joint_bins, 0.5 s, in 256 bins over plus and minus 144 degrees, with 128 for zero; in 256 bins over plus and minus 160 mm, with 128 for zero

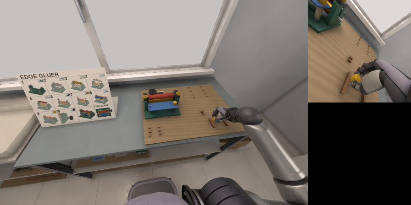R joints 142 120 50 126 -122 -76 27, 383 -397 840, 0 0 -100, 96 -27 0, 13, tips 13 28 103, 19 53 105, 5 52 105, -9 35 48. Torso joints 660. Base. Head -8 49. Camera 127 -14 1330, 65 -10 -75, -15 -99 0

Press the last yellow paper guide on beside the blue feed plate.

131 98 120 132 134 131 160 0 128 128 128 128 128 127 128 128 128 128 129 127 128 128 128 128 128 128
